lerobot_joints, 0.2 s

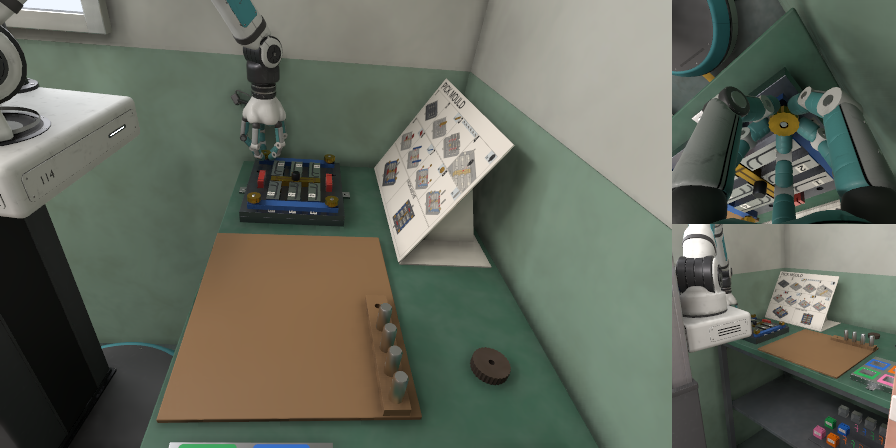R joints -55 38 104 0 37 48, 362 435 57, 0 0 -100, 99 11 0, 25, tips 0 -20 146, 20 -7 146, 12 17 145, -12 17 146, -20 -7 146. Torso joints 707. Base. Camera 601 -517 502, -3 83 -56, 99 9 8
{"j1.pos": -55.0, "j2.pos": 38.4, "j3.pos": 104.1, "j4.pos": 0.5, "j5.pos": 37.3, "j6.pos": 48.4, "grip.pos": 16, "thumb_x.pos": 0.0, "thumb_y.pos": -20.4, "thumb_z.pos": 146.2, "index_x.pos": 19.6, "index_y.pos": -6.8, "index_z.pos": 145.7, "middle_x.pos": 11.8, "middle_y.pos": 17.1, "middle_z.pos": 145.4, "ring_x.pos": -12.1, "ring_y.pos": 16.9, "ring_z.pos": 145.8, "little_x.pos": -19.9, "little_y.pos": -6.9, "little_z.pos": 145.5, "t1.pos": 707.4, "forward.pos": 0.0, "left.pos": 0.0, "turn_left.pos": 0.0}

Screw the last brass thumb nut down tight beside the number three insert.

{"j1.pos": -55.0, "j2.pos": 38.2, "j3.pos": 104.2, "j4.pos": 0.5, "j5.pos": 37.5, "j6.pos": 39.8, "grip.pos": 16, "thumb_x.pos": 0.0, "thumb_y.pos": -20.3, "thumb_z.pos": 145.8, "index_x.pos": 20.6, "index_y.pos": -6.8, "index_z.pos": 145.7, "middle_x.pos": 12.6, "middle_y.pos": 16.6, "middle_z.pos": 145.1, "ring_x.pos": -11.9, "ring_y.pos": 17.5, "ring_z.pos": 145.6, "little_x.pos": -20.2, "little_y.pos": -6.6, "little_z.pos": 145.3, "t1.pos": 707.4, "forward.pos": -0.2, "left.pos": 0.0, "turn_left.pos": 0.0}
